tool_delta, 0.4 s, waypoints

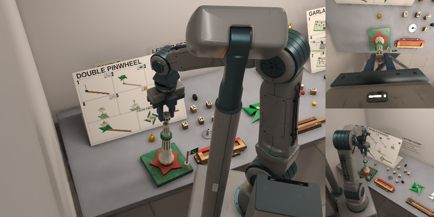R 4 845 841, 0 100 0, 88 0 47, 29. Camera 1116, -1 70 72, 100 1 0

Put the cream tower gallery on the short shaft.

R500500519500500500471
